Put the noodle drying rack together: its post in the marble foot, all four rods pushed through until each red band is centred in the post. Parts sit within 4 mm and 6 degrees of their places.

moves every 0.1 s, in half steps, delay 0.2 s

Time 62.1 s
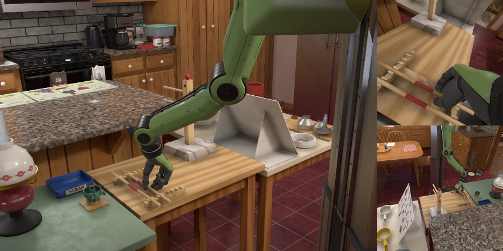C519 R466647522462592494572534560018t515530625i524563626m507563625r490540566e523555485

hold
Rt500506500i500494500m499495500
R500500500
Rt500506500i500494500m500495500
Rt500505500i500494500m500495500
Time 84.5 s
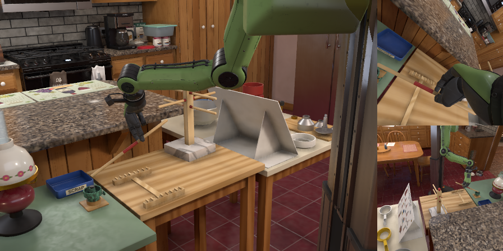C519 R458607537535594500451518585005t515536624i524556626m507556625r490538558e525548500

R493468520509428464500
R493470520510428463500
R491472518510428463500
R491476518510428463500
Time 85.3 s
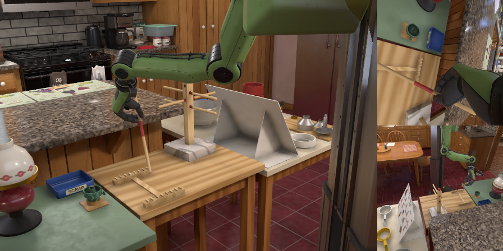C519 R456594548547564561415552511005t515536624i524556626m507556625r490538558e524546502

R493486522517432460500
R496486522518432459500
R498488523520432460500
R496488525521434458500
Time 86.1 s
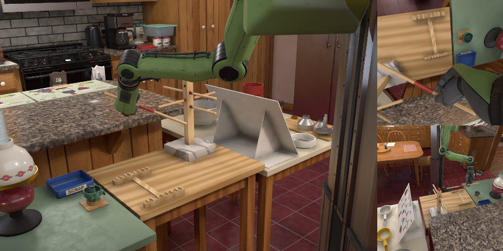C519 R451587559490528596474592471005t515536624i524556626m507556625r490538558e529545505

R514490531527448468500
R522492534523464480500
R531496536516480492500
R532498531510492500500
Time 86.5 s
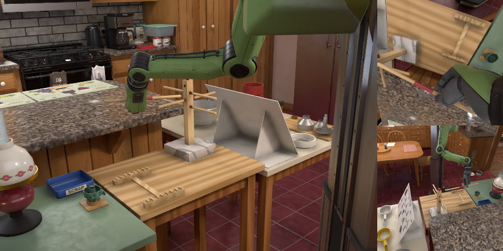C519 R452585565457516589509599486005t515536624i524556626m507556625r490538558e537542510

R526500525506498502500
R520500517503500502500
R514500511
R508500506502500501500
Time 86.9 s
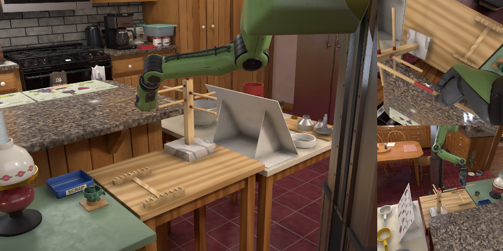C519 R457584571452510587510599494005t515536624i524556626m507556625r490538558e543539514

hold
R500500500
hold
hold
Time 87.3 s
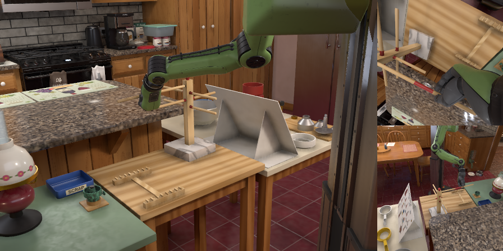C519 R459584572452509587509599494005t515536624i524556626m507556625r490538558e544538514

R499502502
R496502505
R498502506
R502502507
R505502506
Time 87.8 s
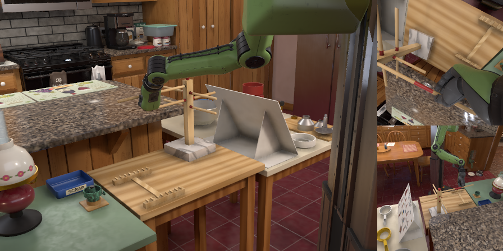C519 R458585573452509587509599494005t515536624i524556626m507556625r490538558e544538514

R505500506502500501500
R508498506
R508500506
R505500504
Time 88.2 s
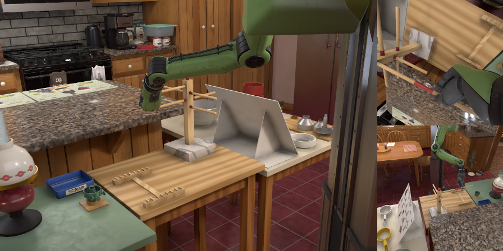C519 R459585575452509587509599495005t515536624i524556626m507556625r490538558e545538515

hold
hold
hold
R512498511502500504500
R526496525502500507500
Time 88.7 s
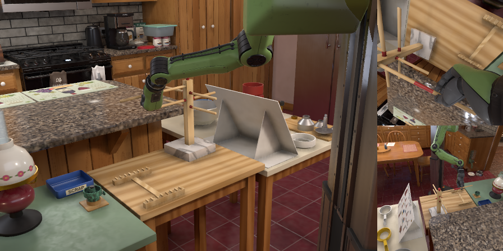C519 R460585575452508587509600495005t515536624i524556626m507556625r490538558e545537515

R541496538504500508500
R551498546504500508500
R554498551502498507500
R554498551502500507500
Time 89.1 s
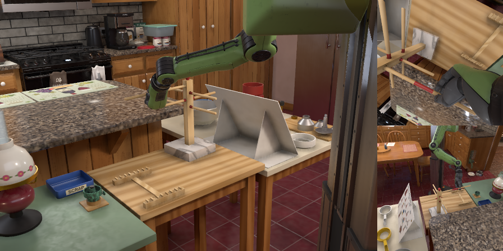C519 R467584581452504588504600497005t515536624i524556626m507556625r490538558e551531520

R554500551
R555502549
R555502549
R553502550
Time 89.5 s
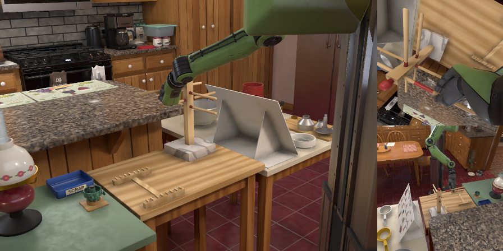C519 R478584592452501588500600499005t515536624i524556626m507556625r490538558e557522526

R543502540
R531502528
R518500513
hold
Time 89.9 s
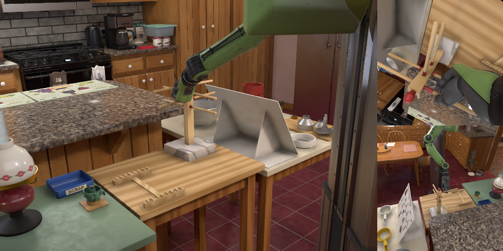C519 R488585601452501587500600499005t515536624i524556625m507556625r490538558e559517528

R500500500
R500500500
hold
Rt501508498i499496499m500496499
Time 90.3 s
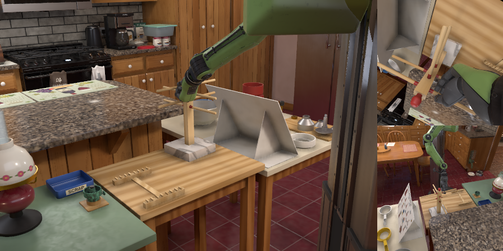C519 R490585603452501588500600499005t515536624i524556625m507557625r490538558e559516528

Rt500502500i500499500m500499500
Rt500499500i500501500m500501500
Rt500498500i500502500m500502500
Rt500497499i500504499m500504499
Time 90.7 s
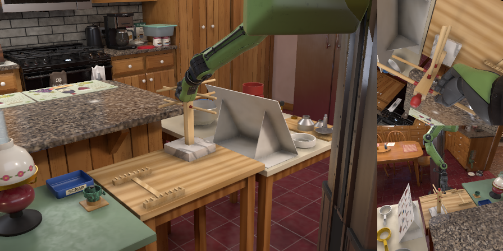C519 R490585603452501588500600499007t515535625i524557626m507557626r490538558e559516529

Rt500496500i500505500m500505500
Rt500490500i500511500m500511500r500501504
Rr500501505
Rr500501505
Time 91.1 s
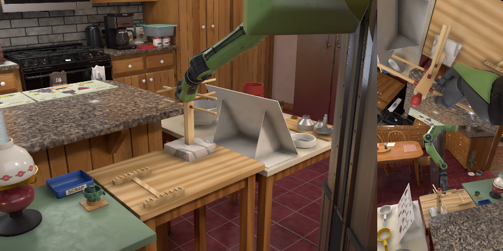C519 R490585603452501588500600499016t515531625i524562625m507562625r490538558e559516529

Rr500501504
Rr500501503
Rm499500500
hold
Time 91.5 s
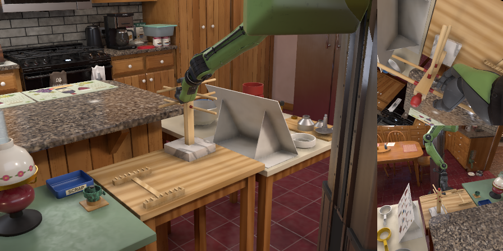C519 R490585603452501588500600499031t515524625i524570625m507570625r490540565e559516528

hold
R502500494
R510500480497500498500
R516498465495500496500
R520502447492498494500
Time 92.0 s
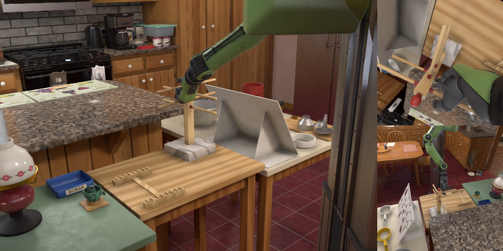C519 R490585602452502588501600498031t514524625i524570625m506570625r490540566e560515529

R516506432492492491500
R511512413491484486500
R506516402489480484500
R505516404489478484500
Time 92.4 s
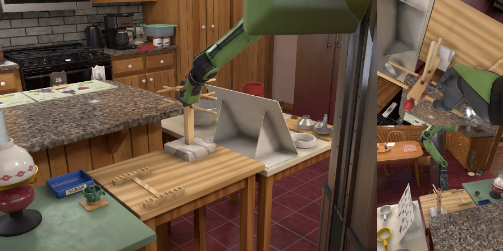C519 R493586590449509585506600493031t514524625i524570625m506570625r490540566e563506532

R505512414490480487500
R505508434493484490500
R502504457495488494500
R501502478
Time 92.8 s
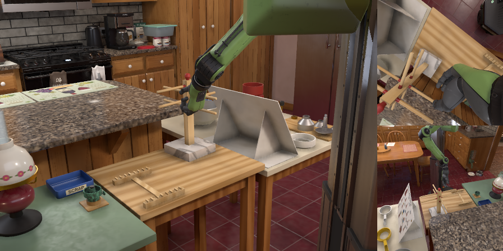C519 R494589570438521576517598488031t514524625i524570625m506570625r490540566e564501534

hold
hold
R500500500
hold
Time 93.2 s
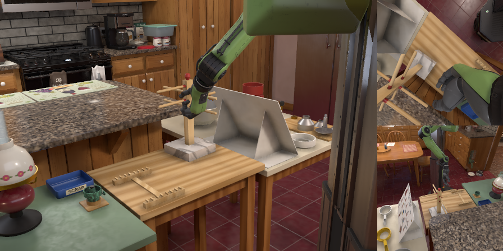C519 R494590566436523573520597487031t515524625i524570625m506570625r490540566e564500534

hold
hold
hold
hold
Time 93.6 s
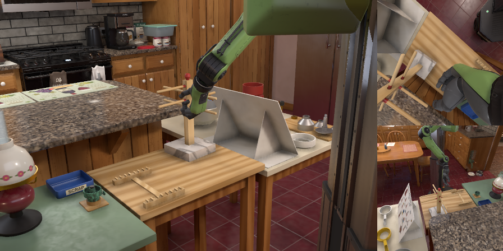C519 R494590566436523573520597487031t515524625i524570625m506570625r490540566e564500534

hold
hold
hold
hold
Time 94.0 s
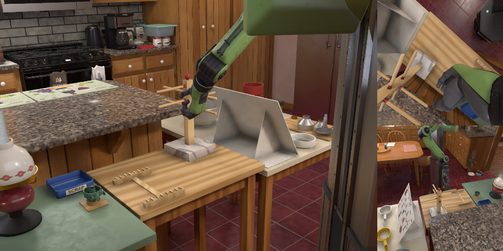C519 R494590566436523573520597487031t515524625i524570625m506570625r490540566e564500534

done
